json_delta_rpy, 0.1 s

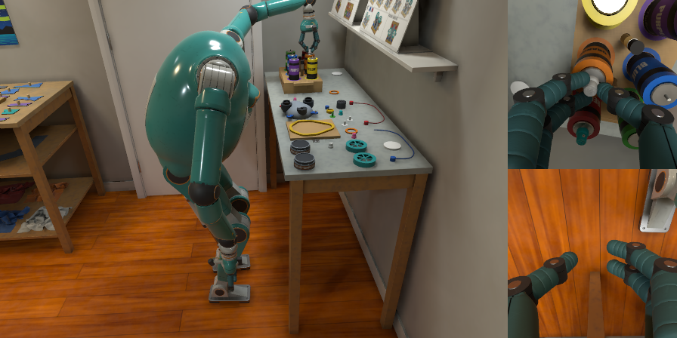R 41 -310 314, -1 -1 -100, -1 100 -1, 30, tips 0 -24 145, 12 23 147, -12 23 147. L 475 570 1003, 6 3 -100, -99 -13 -6, 4, tips 0 12 145, 12 -11 147, -12 -7 146. Base. Camera 140 -1322 1435, 1 86 -51, 100 -4 -4

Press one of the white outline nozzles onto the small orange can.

{"left": {"grip": 0.00}}
